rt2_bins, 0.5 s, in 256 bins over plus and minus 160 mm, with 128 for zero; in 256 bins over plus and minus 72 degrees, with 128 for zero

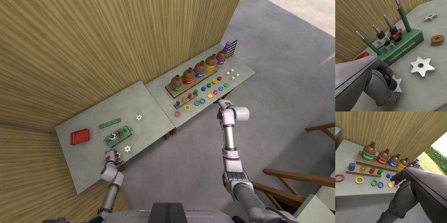R 514 -351 219, 0 0 -100, 100 0 0, 96, tips 15 -12 123, 26 105 124, 5 106 125, -16 106 122, -40 102 103. L 212 394 16, 0 0 -100, -82 -57 0, 40, tips 15 -20 124, 23 -74 125, 5 -76 126, -13 -67 122, -32 -68 110. Base. Camera 216 0 954, 36 0 -93, 0 -100 0

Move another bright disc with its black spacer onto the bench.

0 128 128 128 128 128 128 0 128 128 128 128 128 128 128 128 128 128 128 128 128 128 128 128 128 134 128 128 128 124 127 137 129 129 121 128 128 121 128 127 122 128 127 123 128 128 128 128
